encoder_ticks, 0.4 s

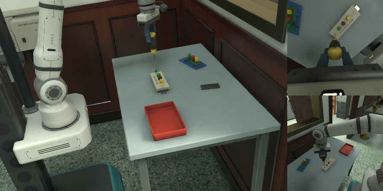R joints -15 12 97 0 70 -116, 527 127 963, 1 0 -100, -75 -66 -1, 31. Torso joints 320. Base. Camera 240 -1089 1414, 15 84 -51, 96 -24 -12
1875,2186,3155,2046,2847,729,31,320,0,0,2048

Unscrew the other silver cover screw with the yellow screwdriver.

1880,2182,3160,2048,2845,188,22,320,0,0,2048
